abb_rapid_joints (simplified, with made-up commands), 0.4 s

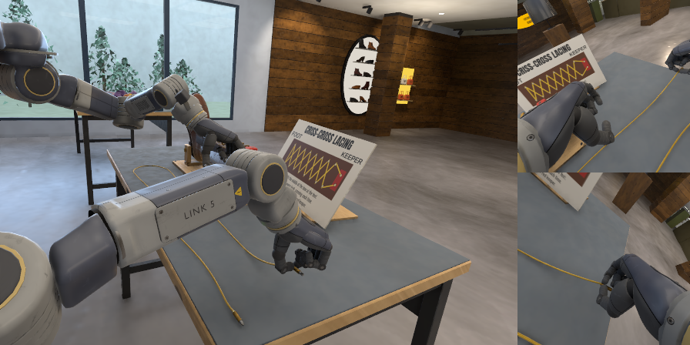R joints 55 64 -77 86 58 -62 15, 586 -250 53, 0 7 -100, 98 22 1, 0, tips 18 37 106, 19 54 107, 6 44 71, -10 41 63, -21 40 57. L joints 39 72 -77 108 47 -69 64, 524 46 153, 8 -33 -94, -99 10 -12, 21, tips 16 -22 106, 17 -72 108, 6 -43 74, -10 -40 66, -21 -40 59. Torso joints 514. Base. Camera 338 -706 391, 33 90 -29, 95 -32 8
T_ROB_R: MoveAbsJ [55.4,64.4,-77.3,85.5,57.6,-61.7,14.7], v10, fine, tool0;
T_ROB_R: g_MoveTo 0.0;
T_ROB_R: Set_thumb [17.8,37.4,105.5];
T_ROB_R: Set_index [19.0,54.2,107.2];
T_ROB_R: Set_middle [6.3,43.9,71.1];
T_ROB_R: Set_ring [-9.6,40.5,63.3];
T_ROB_R: Set_little [-21.1,39.7,57.4];
T_ROB_L: MoveAbsJ [39.3,72.0,-77.1,107.5,47.4,-69.2,64.3], v10, fine, tool0;
T_ROB_L: g_MoveTo 21.2;
T_ROB_L: Set_thumb [16.3,-21.6,106.1];
T_ROB_L: Set_index [16.8,-72.3,107.7];
T_ROB_L: Set_middle [6.0,-43.3,74.2];
T_ROB_L: Set_ring [-9.7,-40.5,66.0];
T_ROB_L: Set_little [-20.9,-39.5,59.2];
Set_torso [514.3];
Set_base [0.0,0.0,0.0];

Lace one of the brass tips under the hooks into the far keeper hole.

T_ROB_R: MoveAbsJ [56.8,69.4,-71.6,96.6,56.0,-64.5,21.9], v300, fine, tool0;
T_ROB_R: Set_thumb [18.1,44.9,102.4];
T_ROB_R: Set_index [20.4,46.2,103.3];
T_ROB_R: Set_middle [6.3,43.9,69.6];
T_ROB_R: Set_ring [-9.7,40.6,62.7];
T_ROB_R: Set_little [-21.0,39.9,56.2];
T_ROB_L: MoveAbsJ [39.3,72.0,-77.0,107.5,47.5,-69.3,64.3], v10, fine, tool0;
T_ROB_L: g_MoveTo 21.4;
T_ROB_L: Set_thumb [16.3,-21.4,106.2];
T_ROB_L: Set_index [16.2,-72.5,107.0];
T_ROB_L: Set_middle [6.0,-43.3,74.3];
T_ROB_L: Set_ring [-9.7,-40.7,65.9];
T_ROB_L: Set_little [-20.7,-39.5,59.2];
Set_base [-0.1,0.1,0.0];
